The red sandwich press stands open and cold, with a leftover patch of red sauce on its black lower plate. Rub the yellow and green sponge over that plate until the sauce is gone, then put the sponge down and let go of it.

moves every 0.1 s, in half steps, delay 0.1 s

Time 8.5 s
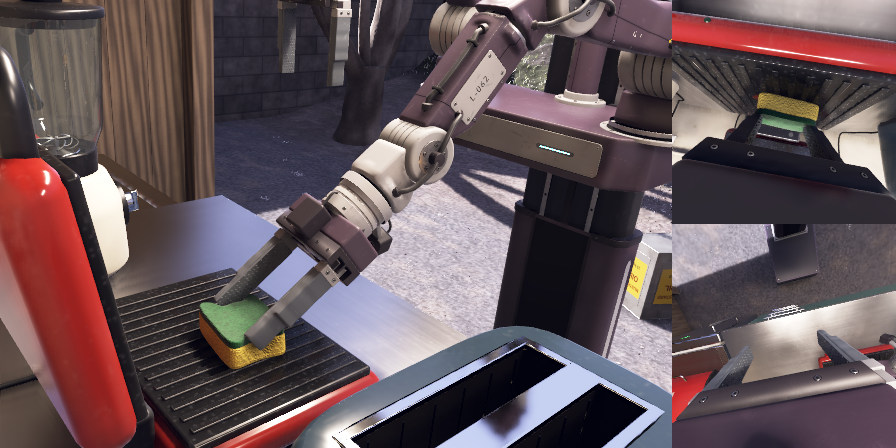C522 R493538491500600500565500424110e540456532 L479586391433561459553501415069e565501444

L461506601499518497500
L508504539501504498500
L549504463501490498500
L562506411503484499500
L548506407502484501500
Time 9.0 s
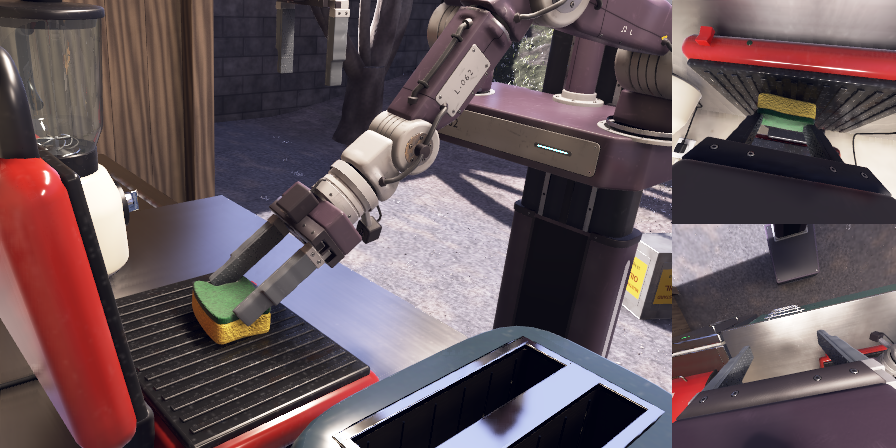C522 R493538492500600500564500424110e540456532 L478586398432561460550500413069e564499448

L499508466500496500500
L453508541499510497500
L443504592499518497500
L463506603501518498500
L508504542500504500500
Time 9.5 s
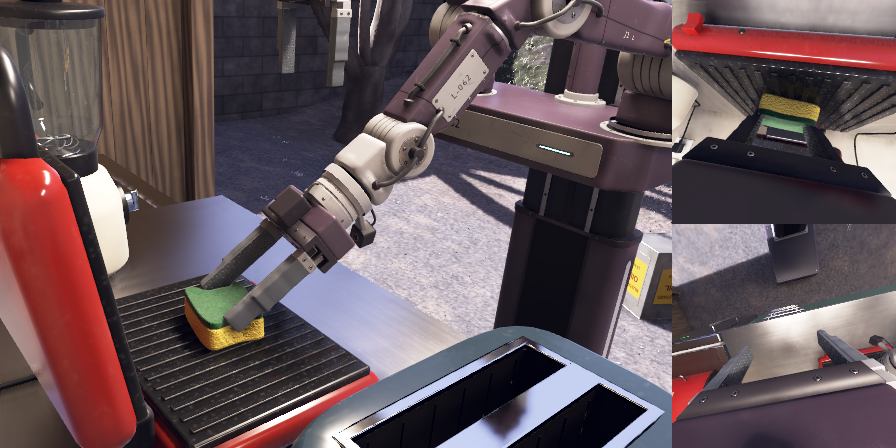C522 R493538491500600500565500424110e540456532 L474586400430561463547500412069e563502447

L549504463500490500500
L562506411501484498500
L546506406501484498500
L499508466501496498500
L453506541501510498500
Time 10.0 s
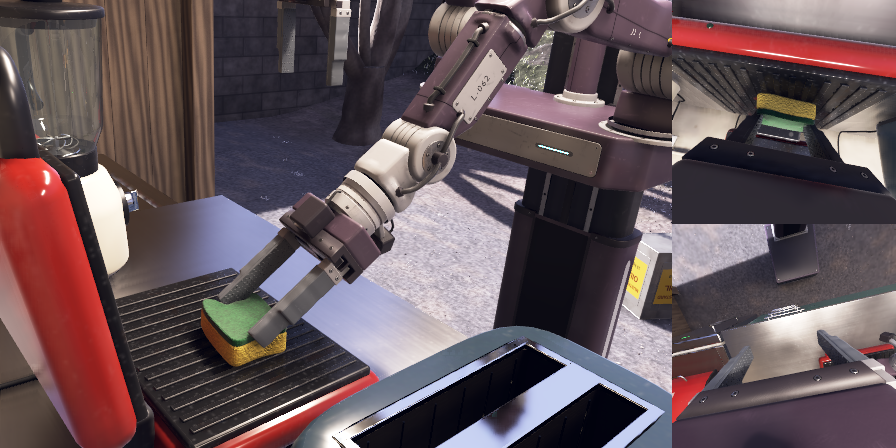C522 R493538491500600500564500424110e540456532 L482586389433561457554500416069e566500444

L443504592501518498500
L461506601499518497500
L509504540498504499500
L551504464500490500500
L561506413503484499500
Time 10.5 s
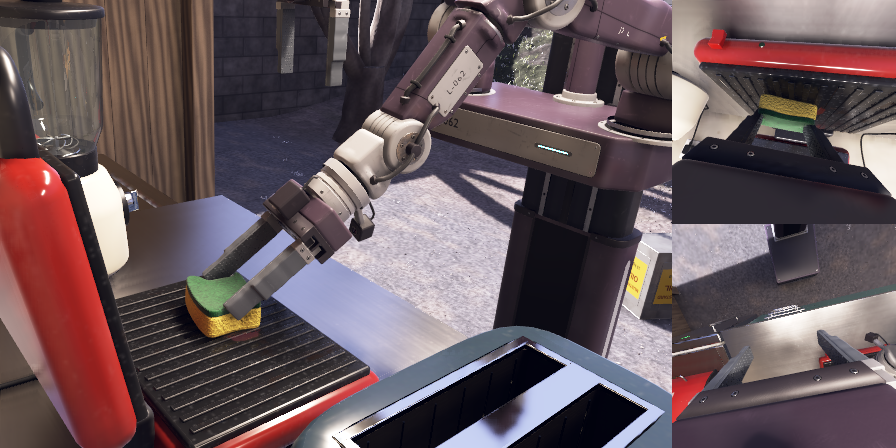C522 R493538492500600500565500424110e540456532 L475586402430561462548499412069e562500450

L546506406503484499500
L499508466501496498500
L454508539499510497500
L443504592499518497500
L460506603501518498500
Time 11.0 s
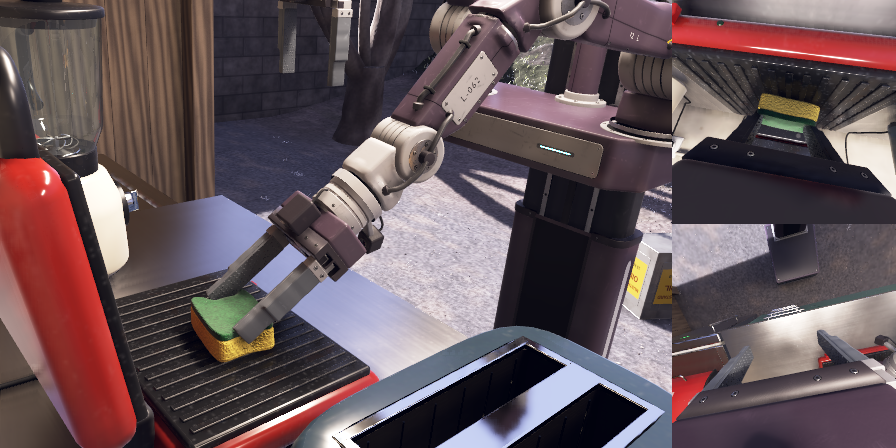C522 R493538491500600500565500424110e540456532 L476586395431561461550500413069e564502445

L508506542500504500500
L551506464500490500500
L562506411503484499500
L556506395503482499500
L549508405501482498500
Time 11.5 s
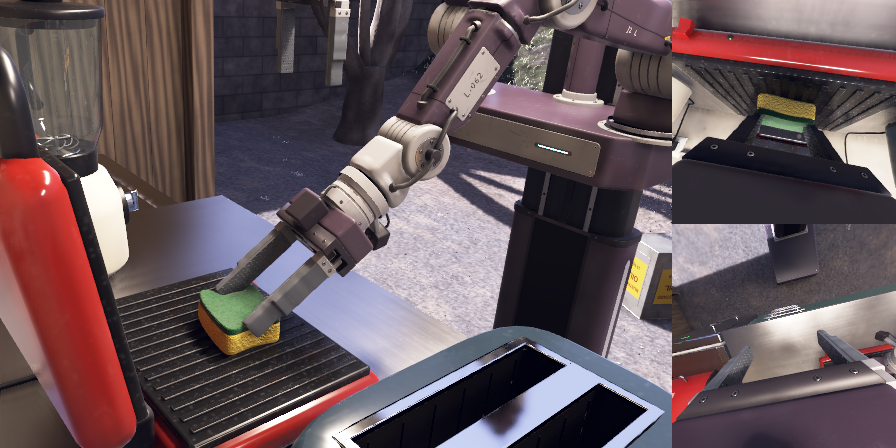C522 R493538492500600500564500424110e540456532 L481586393432561459552501415069e565499446

L545508429499486497500
L531506461499492497500
L517506485
hold
L507506497
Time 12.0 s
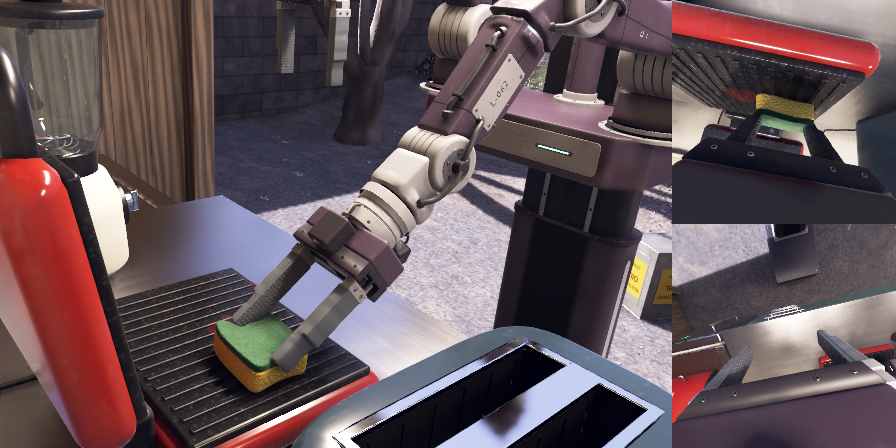C522 R493538491500600500565500424110e540456532 L488586381436561453559501419069e568501440

hold
L493506514499502497500
L473506544499508497500
L453506567501514498500
L438506579501518498500
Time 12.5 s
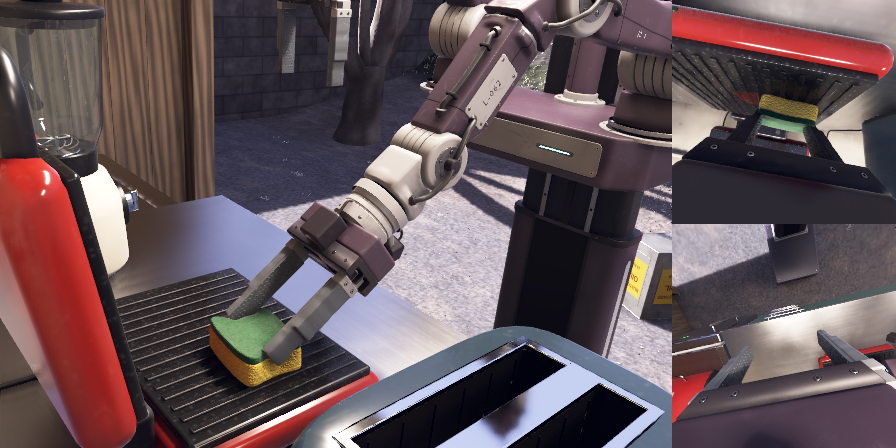C522 R493538491500600500565500424110e540456532 L484586385435561455557500418069e567501441

L437506590501518498500
L449506608500520500500
L483506575
L532506500501498498500
L559506434503486499500
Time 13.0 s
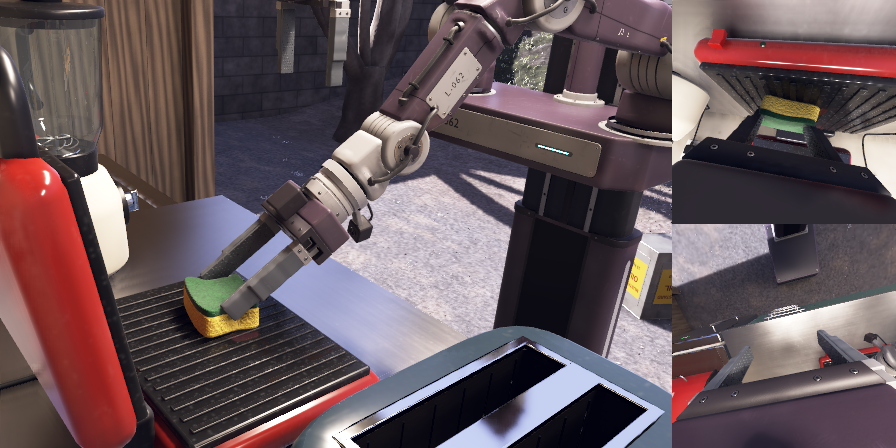C522 R493538491500600500565500424110e540456532 L474586404430561463546499411069e562501450

L560506400503482499500
L524508432
L472508505501504498500
L446506570499514497500
R499500504 L449504605499518497500
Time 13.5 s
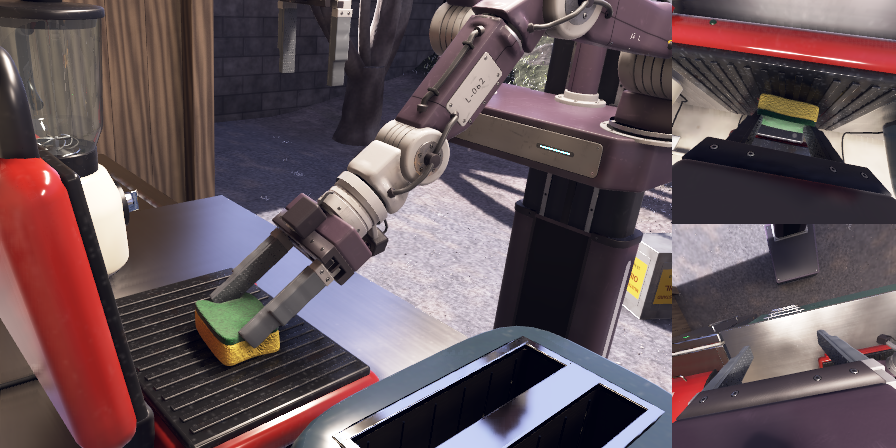C522 R493538491500600500565500424110e540456532 L478586393432561460551501414069e565502444

L483504575
L531506501501498498500
R503498499 L559506434503486499500
L560506400503482499500
L525506430
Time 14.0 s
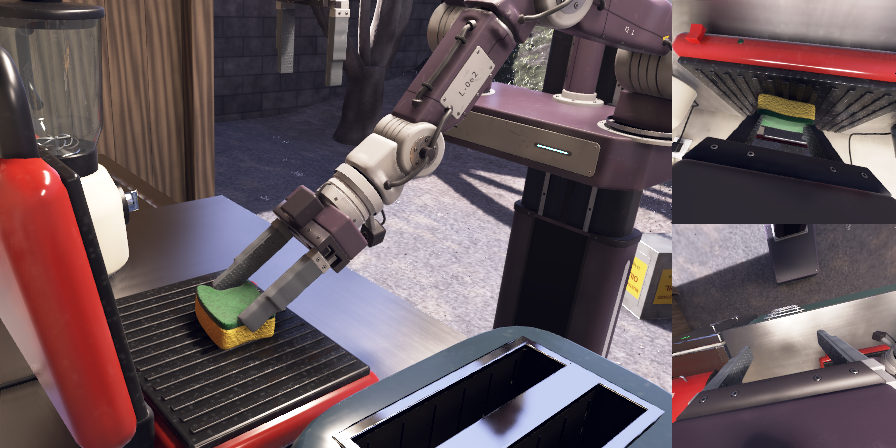C522 R493538492500600500564500424110e540456532 L480586395432561459551500414069e564499447

L473508504499504497500
R501500503 L446506570498514499500
L448504607498518499500
R498498506 L483504575
L532506500501498498500
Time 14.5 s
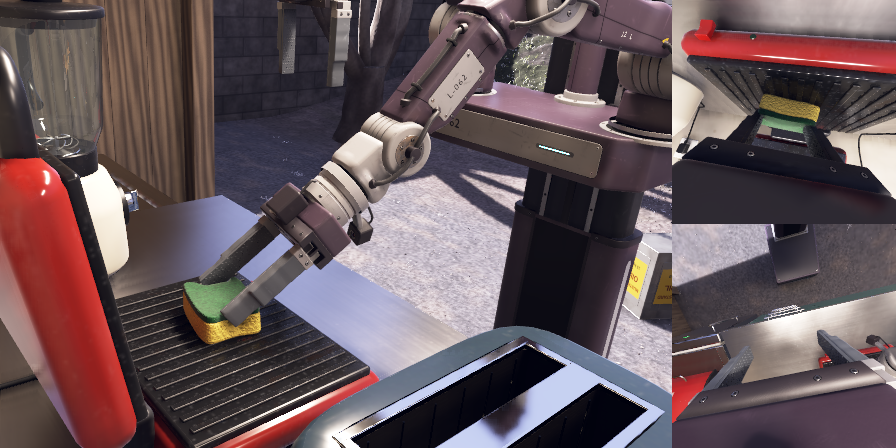C522 R493538491500600500565500424110e540456532 L473586403430561463546500411069e562502449

R503498499 L559506434503486499500
L560506400503482499500
L525506430
L473506504501504498500
L445506571499514497500
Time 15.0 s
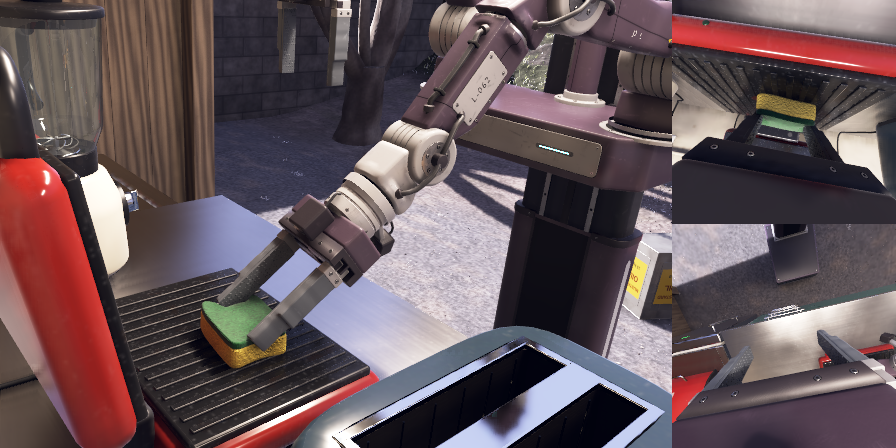C522 R493538491500600500564500424110e540456532 L481586390433561458554501416069e566501444

L448506607498520499500
L483504575
L532504500501498498500
L559506434501486498500
L560508400503480499500
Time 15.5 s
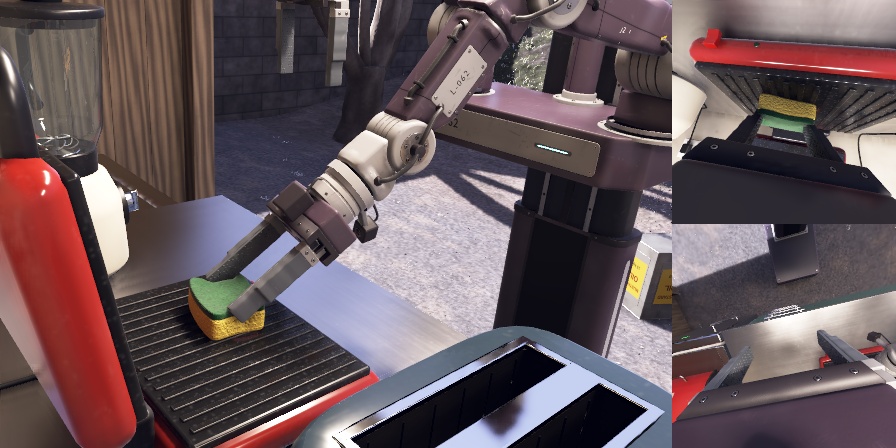C522 R493538492500600500565500424110e540456532 L477586400431561462548500412069e563500449

L525508430501488498500
L473506504501504498500
L446506570499514497500
L449506605499520497500
L483506575
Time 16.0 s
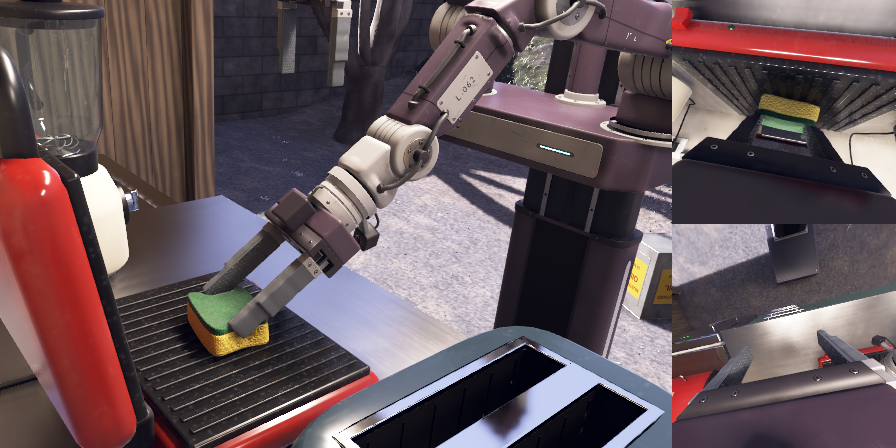C522 R493538491500600500565500424110e540456532 L475586398431561461549500413069e564502446

L532504500500498500500
L559504434502486501500
L560506400503480499500
L552508400501480498500
L548506417501484498500
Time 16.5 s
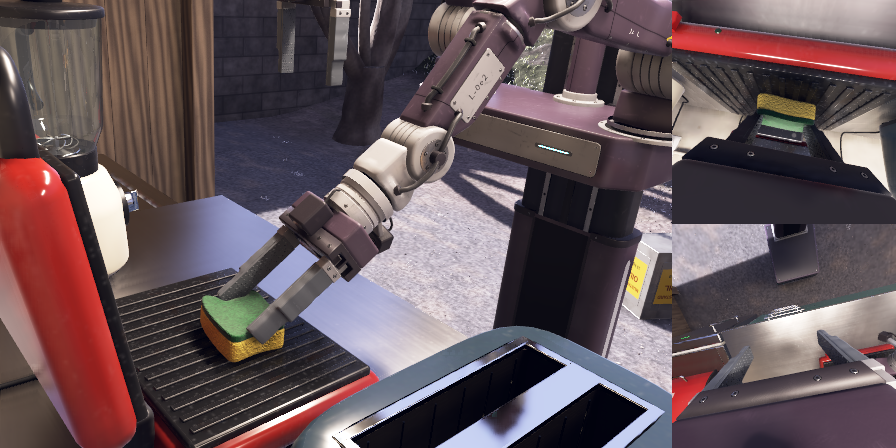C522 R493538492500600500564500424110e540456532 L482586390433561457554501416069e565500445

L540506445499490497500
L523506472499494497500
hold
hold
hold
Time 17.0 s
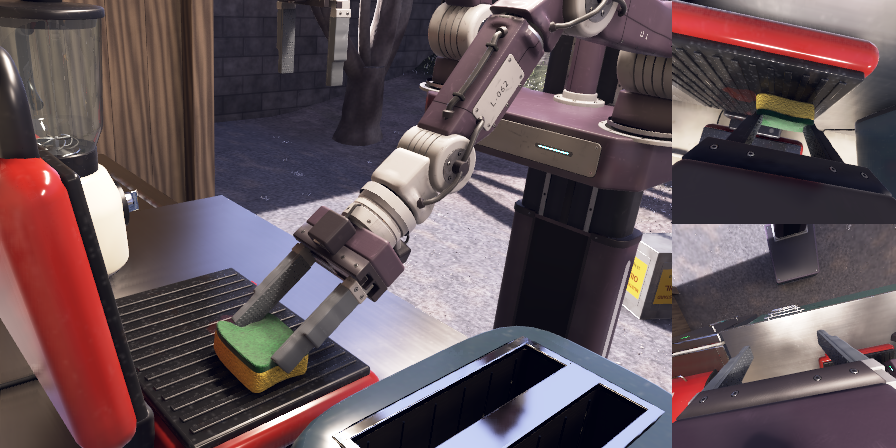C522 R493538491500600500565500424110e540456532 L488586380436561453560500420069e568501440

L502506504
L483506529501506498500
L462506556501512498500
L443506575499516497500
L434504584498518499500
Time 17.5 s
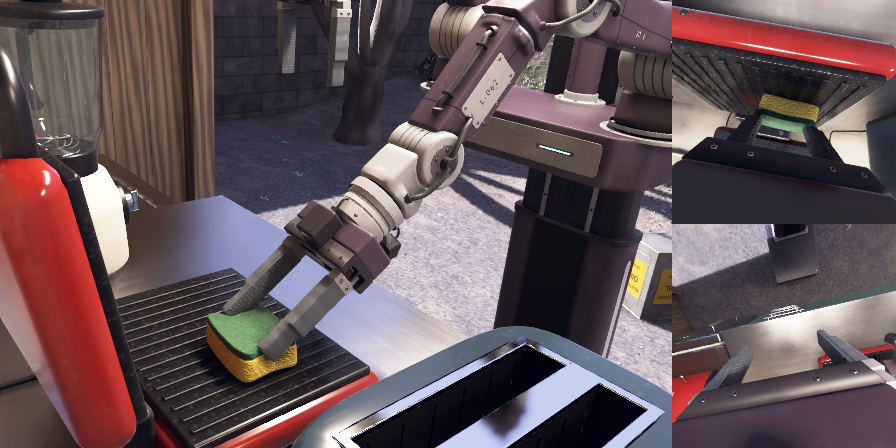C522 R493538491500600500565500424110e540456532 L483586387434561456556500417069e567501442

L442504601500520500500
L464506601503518499500
L508506539503506499500
L549506463501492498500
L561506413501484498500
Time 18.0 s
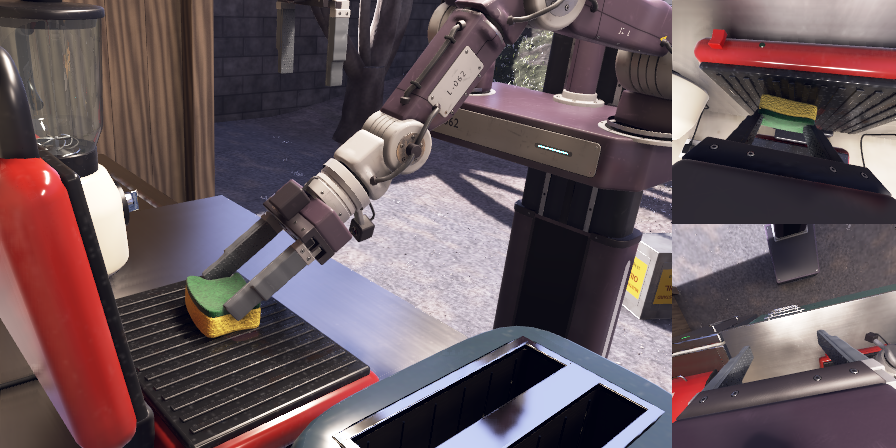C522 R493538492500600500564500424110e540456532 L475586402430561462547500412069e562500449

L546506406501484498500
L499506466501496498500
L456506540501510498500
L443506592500518500500
L461506601500518500500
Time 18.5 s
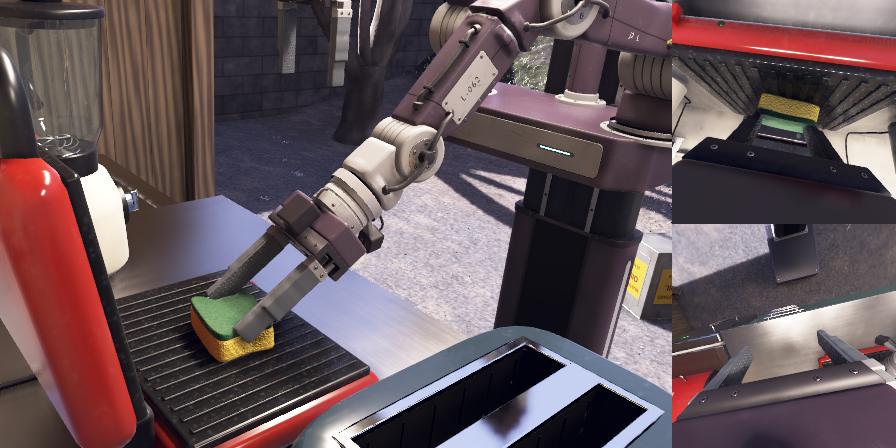C522 R493538491500600500565500424110e540456532 L476586395431561461550500413069e564502445

L508504542501504498500
L548506465501490498500
L561506413501482498500
L547506404501484498500
L500508464501496498500
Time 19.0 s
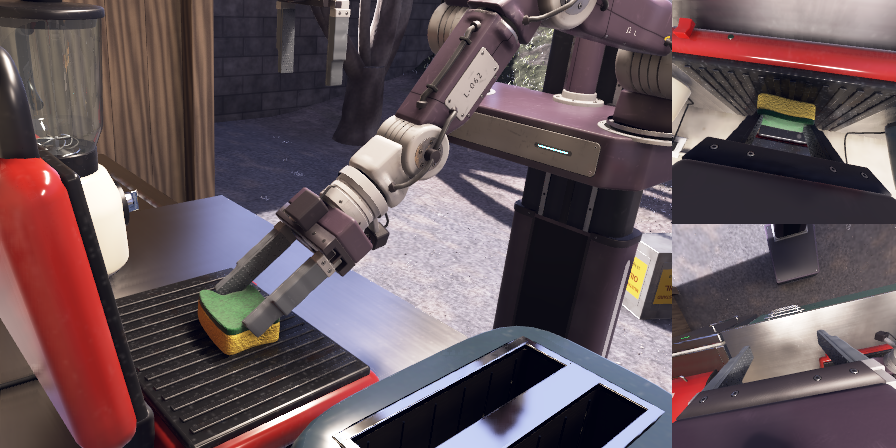C522 R493538492500600500564500424110e540456532 L481586393433561458553500415069e565499446

L456508540501510498500
L444504595498518499500
L460504603498518499500
L507506541501506498500
L549506463501490498500
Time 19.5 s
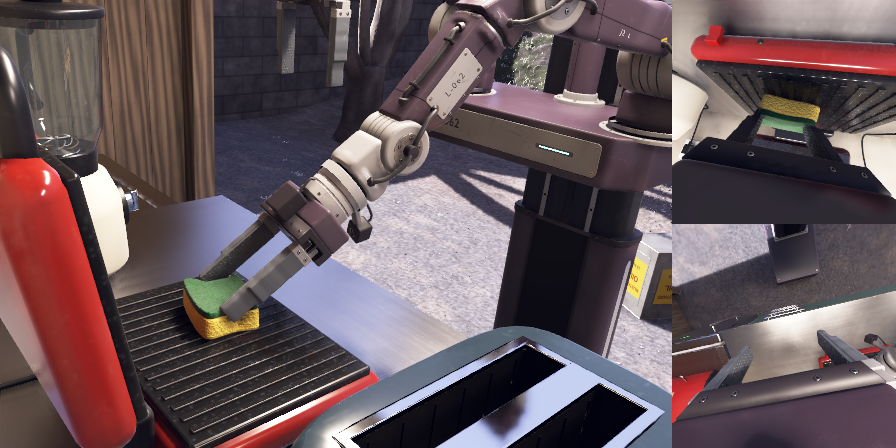C522 R493538491500600500565500424110e540456532 L473586404430561464546499411069e562501449

L562506411503482499500
L547506404501484498500
L499506466501496498500
L455506542501510498500
L443506592498518499500
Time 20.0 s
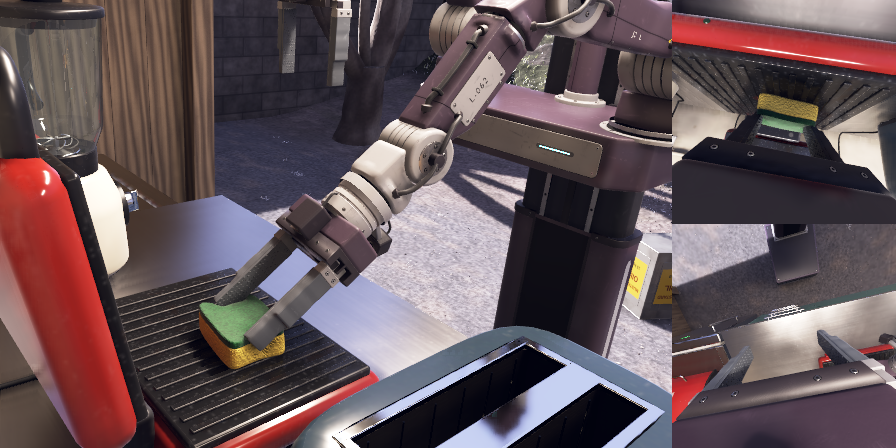C522 R493538491500600500565500424110e540456532 L479586391433561459553501415069e565501444

L461506601498518499500
L508504542501504498500
L551504464501490498500
L562506411503484499500
L546506406503484499500
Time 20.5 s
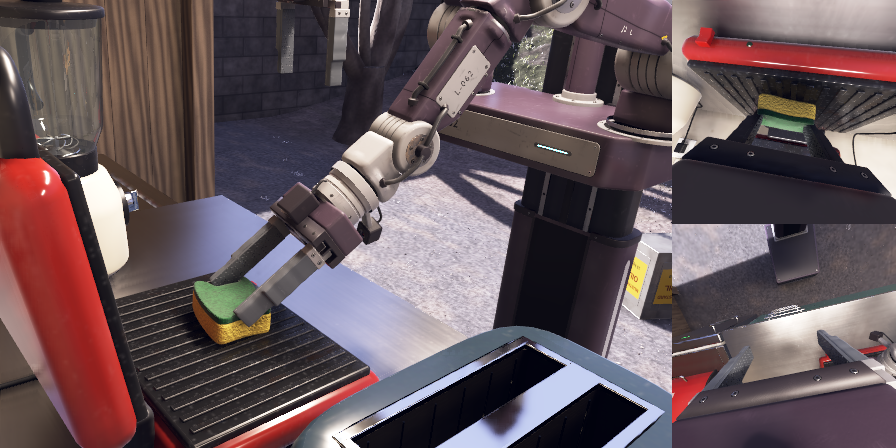C522 R493538492500600500564500424110e540456532 L478586398431561460550500413069e564499448

L499508466501496498500
L454508539499510497500
L443504592498518499500
L460504603500518500500
L507504541501504498500
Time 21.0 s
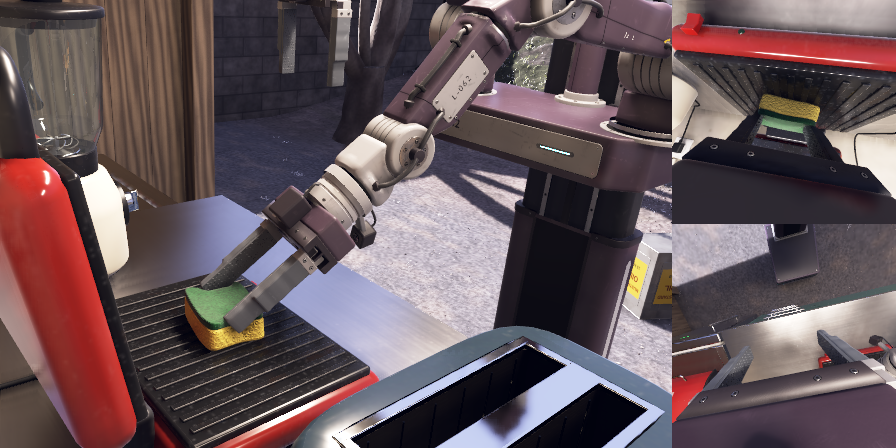C522 R493538491500600500565500424110e540456532 L474586400430561463547500412069e563502447

L549506463501490498500
L563506413501484498500
L556506395501482498500
L549508405501482498500
L545508429501486498500
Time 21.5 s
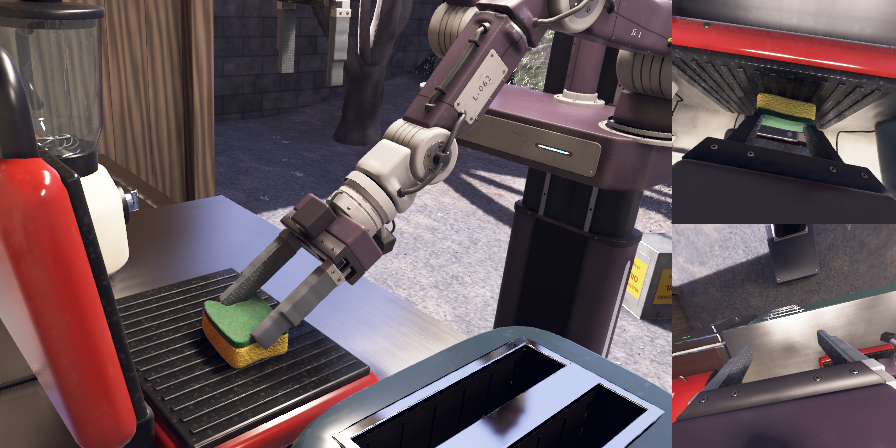C522 R493538491500600500565500424110e540456532 L483586387434561456555500417069e566500444

L531506461
L517504485
hold
hold
hold
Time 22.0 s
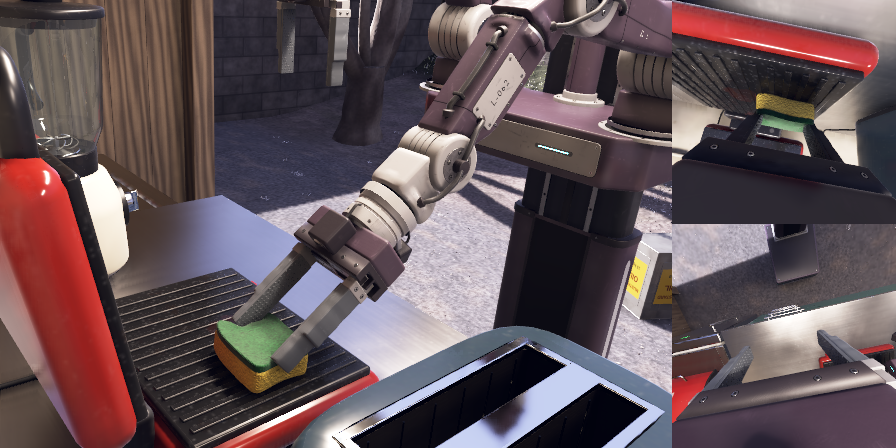C522 R493538491500600500565500424110e540456532 L488586380436561454559501419069e568501440

L493506514499502497500
L473506544499508497500
L452506569500514500500
L437504580500516500500
L437504590501518498500
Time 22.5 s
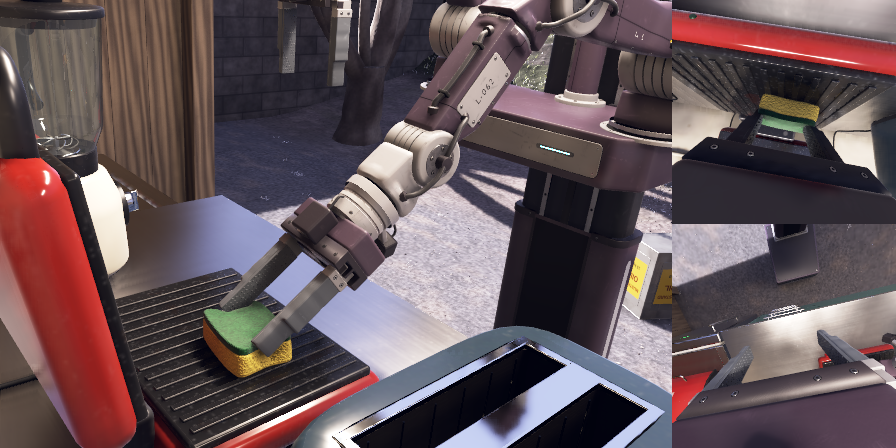C522 R493538491500600500565500424110e540456532 L481586389433561457554500416069e566501443

L449506605501520498500
L484506574
L532506500501498498500
L558506435503486499500
L560506400503482499500
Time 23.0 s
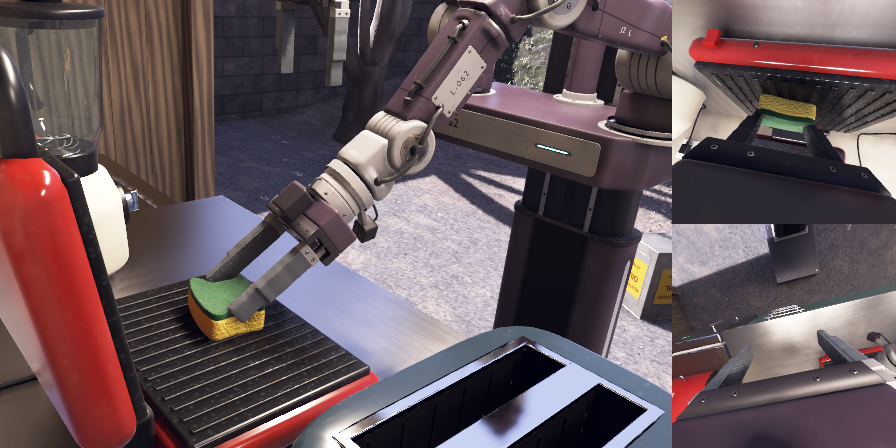C522 R493538492500600500564500424110e540456532 L477586400431561461549499413069e563500449

L525506430
L473506504501504498500
L445506571499514497500
L448506607498520499500
L483504575
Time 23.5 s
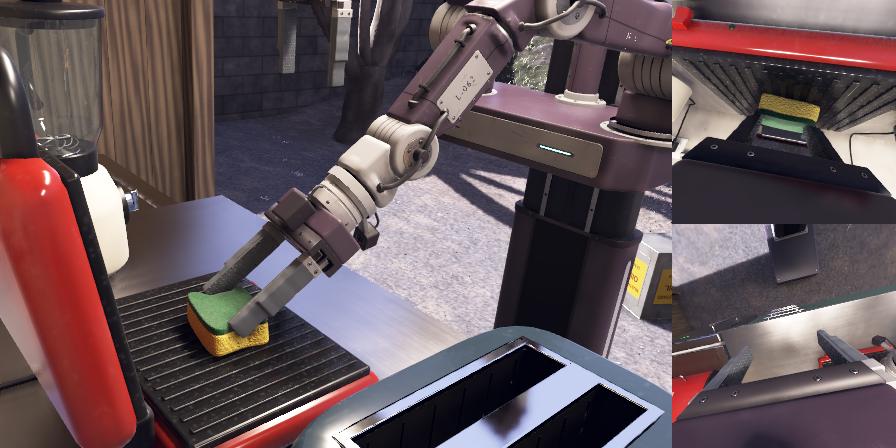C522 R493538491500600500565500424110e540456532 L475586398431561461549500413069e564502446

L532504500501498498500
L559506434501486498500
L560508400503480499500
L525506430
L473506504501504498500
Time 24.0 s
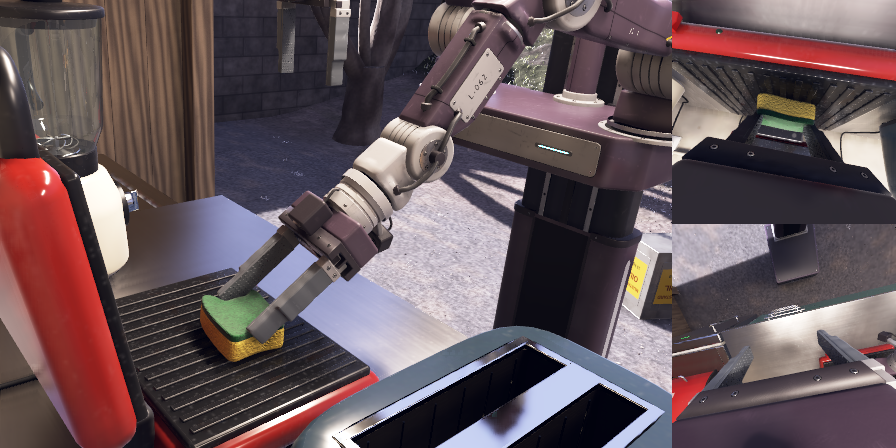C522 R493538492500600500564500424110e540456532 L482586390433561457554501416069e565500445

L446504570499516497500
L448504607498520499500
L483504575
L532506500501496498500
L559506434501486498500
